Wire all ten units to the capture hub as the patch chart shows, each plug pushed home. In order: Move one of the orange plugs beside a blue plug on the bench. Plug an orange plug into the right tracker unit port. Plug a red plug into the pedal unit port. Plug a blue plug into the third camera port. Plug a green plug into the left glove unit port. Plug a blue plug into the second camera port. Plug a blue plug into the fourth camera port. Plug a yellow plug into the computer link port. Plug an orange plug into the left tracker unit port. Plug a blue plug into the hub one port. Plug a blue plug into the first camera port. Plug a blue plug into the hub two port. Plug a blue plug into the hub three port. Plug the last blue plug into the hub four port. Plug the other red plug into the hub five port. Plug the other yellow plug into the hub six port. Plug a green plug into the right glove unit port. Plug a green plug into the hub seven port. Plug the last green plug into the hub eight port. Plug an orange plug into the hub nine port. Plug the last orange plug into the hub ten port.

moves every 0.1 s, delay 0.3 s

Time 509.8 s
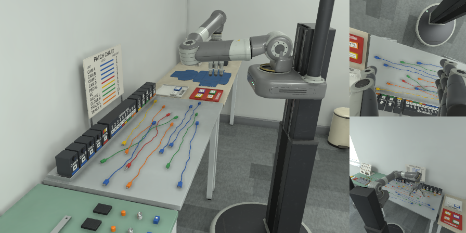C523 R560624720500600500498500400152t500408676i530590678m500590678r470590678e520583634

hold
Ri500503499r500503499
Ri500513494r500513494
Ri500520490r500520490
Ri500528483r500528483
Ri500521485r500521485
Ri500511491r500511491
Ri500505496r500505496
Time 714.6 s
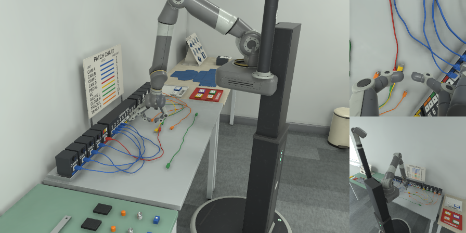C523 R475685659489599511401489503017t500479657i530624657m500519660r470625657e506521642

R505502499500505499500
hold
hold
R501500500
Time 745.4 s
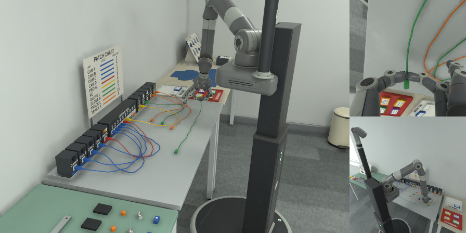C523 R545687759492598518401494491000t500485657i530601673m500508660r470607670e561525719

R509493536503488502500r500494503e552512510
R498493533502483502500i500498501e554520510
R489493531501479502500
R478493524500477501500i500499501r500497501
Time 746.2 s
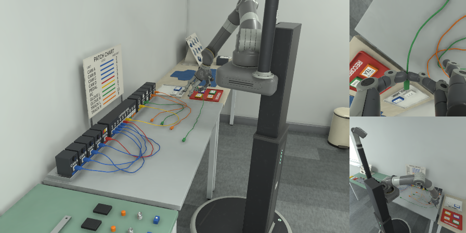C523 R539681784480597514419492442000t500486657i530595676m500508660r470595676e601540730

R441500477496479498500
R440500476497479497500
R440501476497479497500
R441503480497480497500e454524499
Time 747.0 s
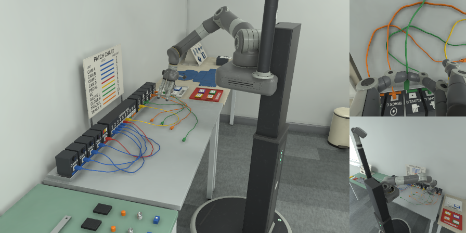C523 R486683765487599492470488405000t500486657i530595676m500508660r470595676e566558731

R485508504i500499500m500494497
R492505503t500503498
R496503502t500502499i500502499m500497498r500502499
R498501502i500507497r500506497
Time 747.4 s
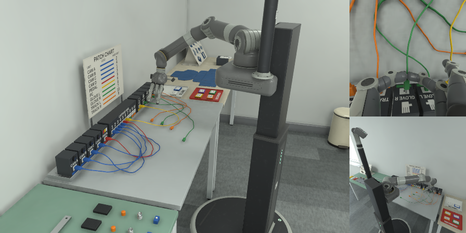C523 R473688765489599490474488404000t500486657i530595676m500508660r470595676e553569728

Ri500509496r500509496
R500500500500499500500i500508496r500509496
Ri500506497r500506497
hold
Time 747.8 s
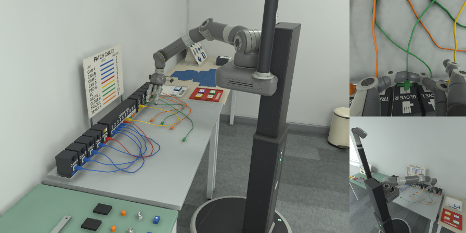C523 R471689766488599491474488404000t500486657i530600674m500508660r470600674e552570728

R500500500500501499500i500503498r500502498
R499502500500501496500
R497505501500501494500
R496505501500501494500
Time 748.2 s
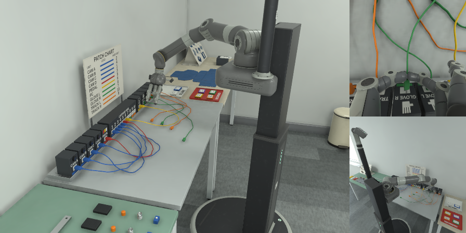C523 R471689766489599491474488404000t500486657i530606671m500508660r470605671e551570728

R497504501500501495500
R497504501500501497500
R496504501501501498500
R496503501
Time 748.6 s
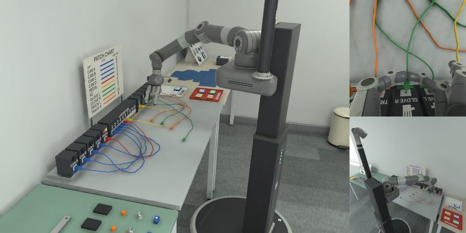C523 R470691766497600491472490405000t500486657i530607670m500508660r470607670e544575724

R497503501
R498503501
R498502500
R497499501
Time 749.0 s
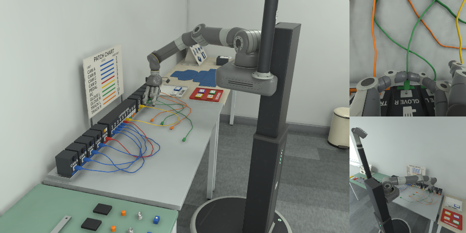C523 R469693767499600491471491405000t500486657i530607670m500508660r470607670e540578722

R497497501501498503500
R497496500502495508500m500496498
R497494500503494511500i500498501m500495498r500498501
R496494500502495511500t500503498i500495503r500496503
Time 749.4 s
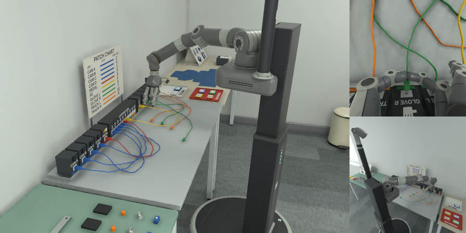C523 R468693767498600492472491404000t500486657i530607670m500508660r470607670e541578722

R495496500501496507500t500504498i500493504m500494497r500494504
R493498500501498503500i500492504m500493496r500493504
R493498500t500506497m500492496r500494503
R493498501i500495502r500495502
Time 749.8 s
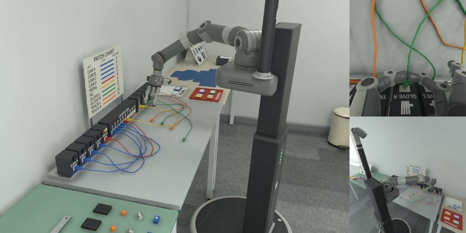C523 R467691767485599494481491402000t500485658i530603672m500508660r470603672e550573727

R492498501r500496502
R490498501
R490498501
R492498500
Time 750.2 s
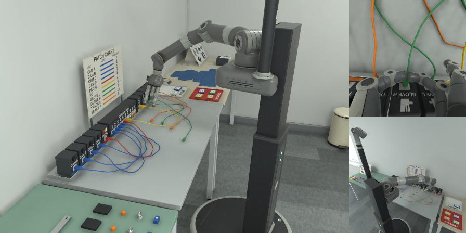C523 R466691767485599494480491402000t500485659i530596675m500508660r470597675e549573726

R493498500
hold
hold
hold
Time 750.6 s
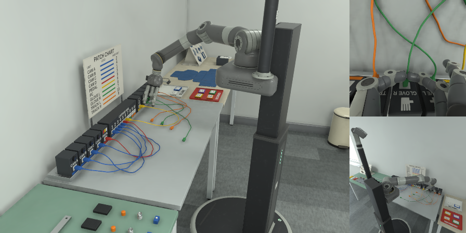C523 R465691768485599494480491402000t500485659i530596676m500508660r470595676e548574726

R497498499t500505497i500502499m500494496r500502499
R501499499500499501500t500501498i500513494m500500498r500514492
Rt500496499i500518490m500508499r500520488
Rt500494500i500521487m500510500r500521487
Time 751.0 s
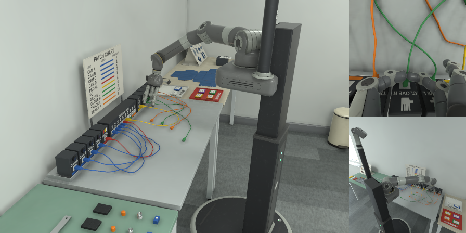C523 R465691768484599495480492402000t500485659i530596675m500508660r470595676e548573726

R500499499t500494500i500515489m500510502r500518487
R501498499i500512490m500505501
R505488496500499500500t500497499i500505495
R509477489500496500500t500499499
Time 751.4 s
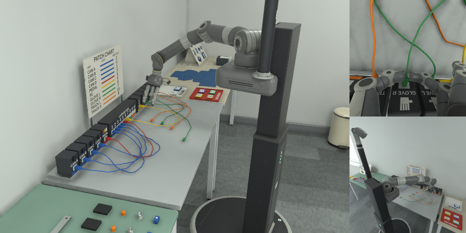C523 R465691767484598494481491402013t500480658i530619662m500517660r470619662e549573727

R514478471500491500500t500501500i500505496
R518486454500486499500e522467505
R521490446500483499500
R522490444499482499500
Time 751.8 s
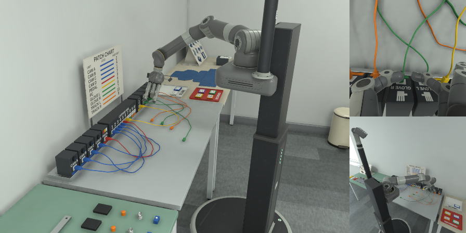C523 R469684761484598494488492401017t500478657i530620661m500518660r470624657e555562728

R523491442499482499500
R522492442500481499500
R522495442500481499500e506478495
R523497442499482499500e503482495
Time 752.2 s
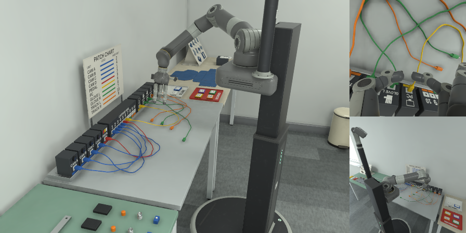C523 R479679736487599491515493401016t500479658i530623659m500518660r470624657e562548729

R523499442499482498500e498484494
R522501442500481499500
R522503442500481499500
R523504442500481499500
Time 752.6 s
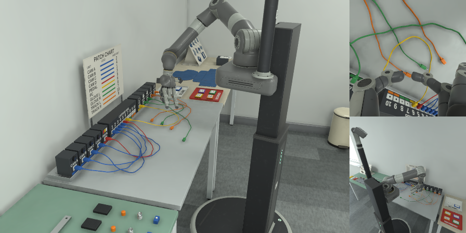C523 R489678710491599488543493410016t500480658i530623659m500518660r470624657e563538726

R522506442500482499500e479493489
R522507442500482499500e475497488
R522508442500482499500e470499486
R522509444500482499500e467503485
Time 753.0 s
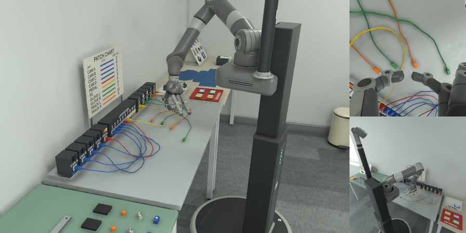C523 R500680684495599488567494426016t500480658i530623658m500518660r470624657e555532720

R521509447500483500500e469508487
R519508453500485500500e472513489
R515506461500488500500e476513490
R512505470500491500500e480512491
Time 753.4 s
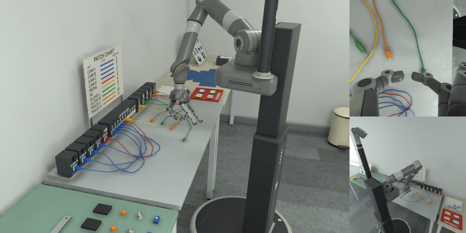C523 R510684659499599488585494447016t500480658i530623658m500518660r470624657e541533714

R508504480500493499500e486509494
R505503488500496499500e491505496
R503501494500498500500e496503498
R501500497
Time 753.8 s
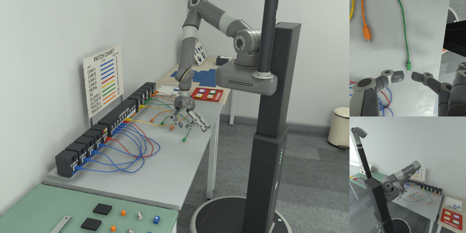C523 R516686645501599488592494461016t500480658i530623658m500518660r470624657e532538710

R500500499
hold
hold
R502510506500498500500
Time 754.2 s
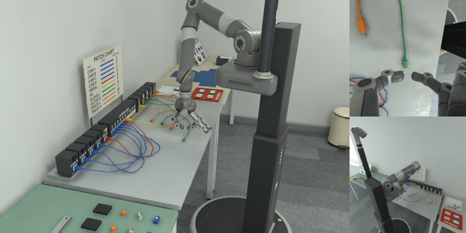C523 R516687643502599488593494463016t500480658i530623658m500518660r470624657e531539709

R503520511500496500500
R503527511499496500500
R502530509500497500500
R502524504
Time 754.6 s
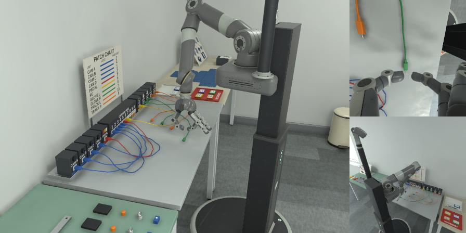C523 R517691646502599488594494466016t500480658i530623658m500518660r470624657e530543710

R501515500
R500509499e500512503
R500505499
R499502499
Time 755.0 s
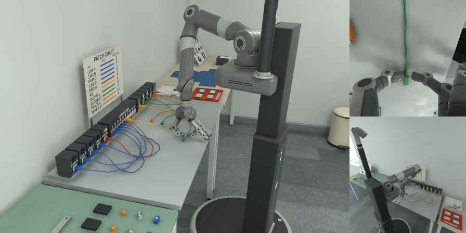C523 R518702648503599488595494468016t500480658i530623658m500518660r470624657e528552712

R499501499
Rt500499500
hold
hold
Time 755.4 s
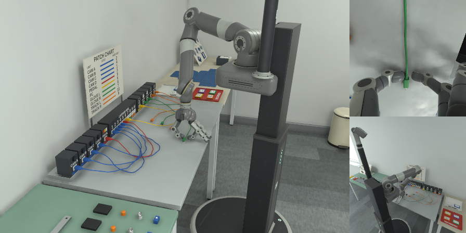C523 R517703648502599488595494468015t500480657i530623658m500518660r470624657e528554712

Rt500504501m500495500
hold
Rm500495500
Rt500504500m500495500
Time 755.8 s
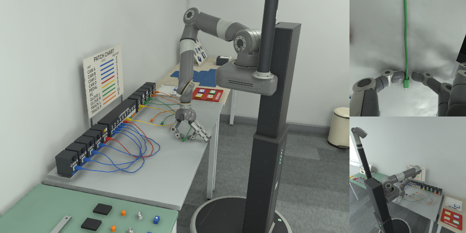C523 R517703647502599488595494468014t500480657i530623658m500518660r470624657e528554712

Rm500495500
Rt500503500m500495500
Rt500499500m500498500
Rt500501499i500501499m500497498r500499501
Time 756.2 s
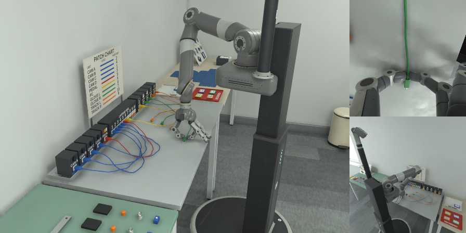C523 R517703647502599488595494468003t500485658i530623658m500511660r470624657e528554712

Rt500503498i500497502m500494496r500494505
Rt500505498i500493506m500492496r500493506
R499494500t500503499i500493505m500495498r500492506
R498483500r500492506
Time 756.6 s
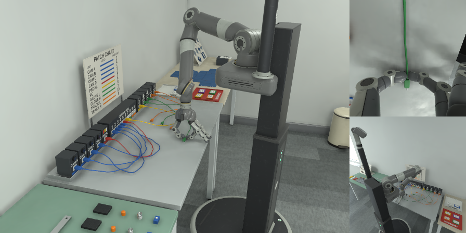C523 R517703647502599488595494468001t500485657i530621660m500510660r470623659e528554712

R493472499499504500500r500492505
R485462498499511499500t500503499i500495503r500493505e510465496
R476458497499518498500i500494504r500495503e511464494
R468459496499524497500e512470496
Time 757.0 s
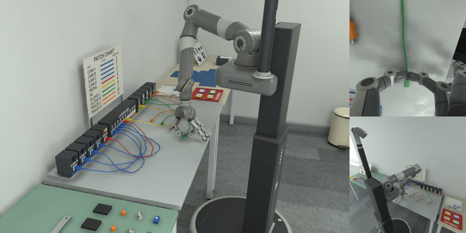C523 R516696647502599488594494465000t500486657i530614665m500509660r470613666e529547711

R461460496498527497500t500504499i500494504m500494497r500496503e513478499
R459463498498529497500t500504498i500493504m500493496r500494503e512484501
R457469503497531497500t500504498i500493504m500493496r500492504e510492503
R455479510497533497500i500494503m500492496r500494503e508501507
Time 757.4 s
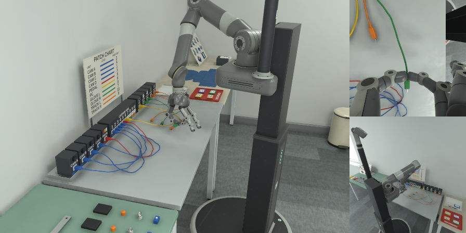C523 R502677646501599486576490436000t500487657i530608670m500508660r470608670e535533709

R455492518497534498500i500494503r500494503
R456505525496532499500i500494503r500495503
R458515529496530500500
R461522532497529500500
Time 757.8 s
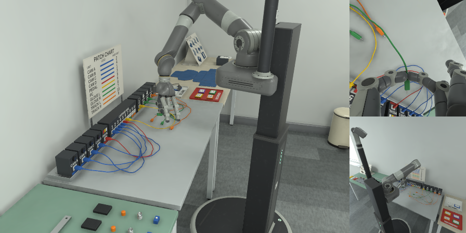C523 R483668649497598482535485408000t500487658i530600674m500508660r470599674e538533711

R464525534497526500500e496530509
R466525537498522501500e498531509
R470524540499516501500e498529507
R474522540500510501500e499527506
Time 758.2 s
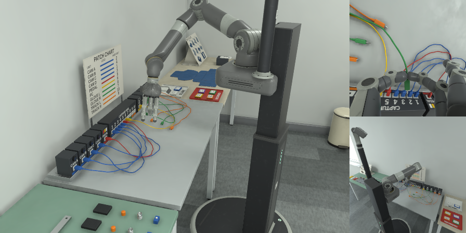C523 R465676663490597480492479403000t500487658i530596676m500508660r470596676e536544715

R480519537500505501500
R485514530
R490509521i500498500m500494496r500499500
R494506512t500503498i500499500
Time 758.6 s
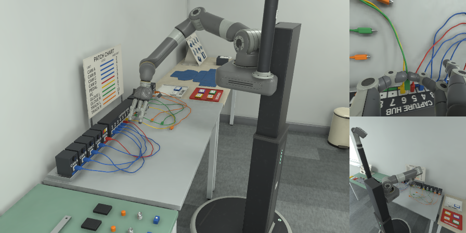C523 R453686680487597480475477406000t500487658i530596676m500508660r470596676e535557718

R497503507t500503499m500495497
R498501504t500502499i500505498m500497498r500505498
Ri500508496r500508496
R500501500i500509496r500509496
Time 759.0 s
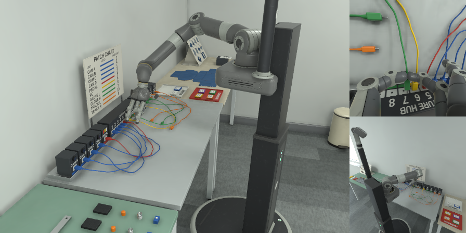C523 R449689687486597480475477406000t500487658i530594676m500508660r470595676e535561718

Ri500507496r500507496
hold
R500499500i500503498r500503498
hold
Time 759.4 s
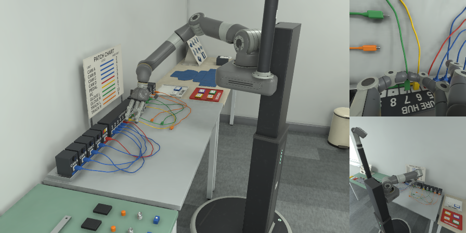C523 R449689687486597480475477406000t500487658i530604672m500508660r470604672e535562718

hold
hold
hold
R500500501499499498500
